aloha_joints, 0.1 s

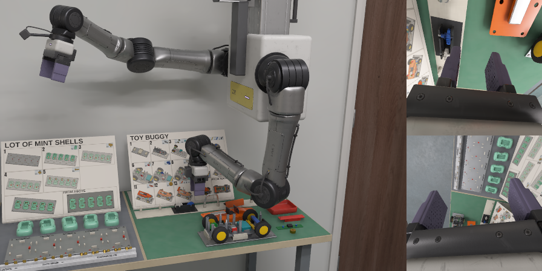R joints 92 -4 -55 43 58 -98 20, 703 20 1333, 29 11 -95, 34 -94 0, 94. L joints -1 -3 -59 109 -3 -111 -122, 218 -77 885, 0 0 -100, -1 100 0, 39. Torso joints 486. Base. Camera 659 1392 1496, -29 -92 -25, -96 29 2
[-0.015, -0.048, -1.023, 1.903, -0.046, -1.938, -2.123, 0.42, 1.608, -0.077, -0.961, 0.744, 1.008, -1.704, 0.351, 1.00, 0.486, 0.000, 0.000, 0.000]

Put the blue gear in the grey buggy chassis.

[0.018, -0.127, -1.034, 1.780, -0.049, -1.900, -2.116, 0.42, 1.607, -0.077, -0.961, 0.746, 1.008, -1.704, 0.352, 1.00, 0.486, 0.000, 0.000, 0.000]
